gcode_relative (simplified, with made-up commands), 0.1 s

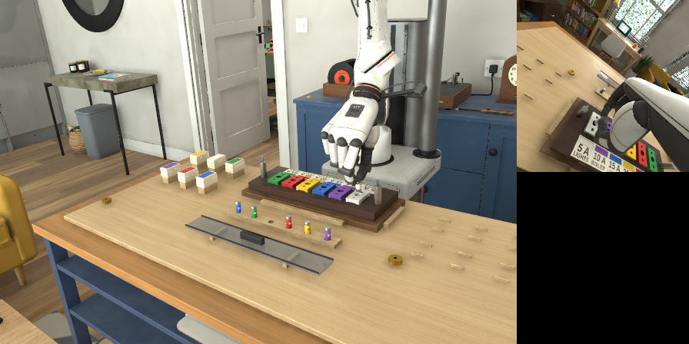R 498 182 932, 3 0 -100, 100 0 3, 0, tips 24 52 154, 26 79 157, 9 64 89, -14 61 80, -31 59 73. Base. Camera 1372 619 1358, -71 -60 -37, -62 78 -7

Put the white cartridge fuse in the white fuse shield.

G91 G1 X0.2 Y0.2 Z-5.4
